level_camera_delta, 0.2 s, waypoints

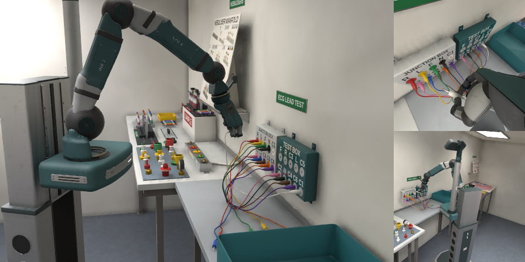R 123 321 1401, -2 77 63, 50 55 -66, 1, tips 18 34 106, 19 56 108, 7 45 65. Base. Camera 575, 0 22 98, 100 0 0

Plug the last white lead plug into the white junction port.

R516504483502516506499t501502499i501496498m500500500
